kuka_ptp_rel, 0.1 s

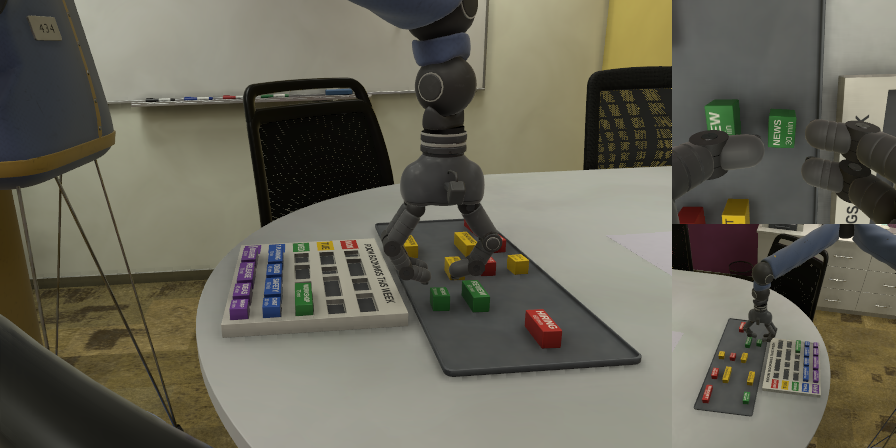R joints 102 43 -119 94 -68 7 -40, 806 -332 50, -1 1 -100, -100 -2 1, 27, tips 0 -26 158, 15 24 160, -15 24 160. Torso joints 637. Base. Camera 691 -1073 359, -4 96 -29, 100 3 -3

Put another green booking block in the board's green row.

PTP_REL {A1 -0.56, A2 -0.06, A3 -0.07, A4 -0.24, A5 0.41, A6 -0.33, A7 -0.12}
GRIP(26.9)
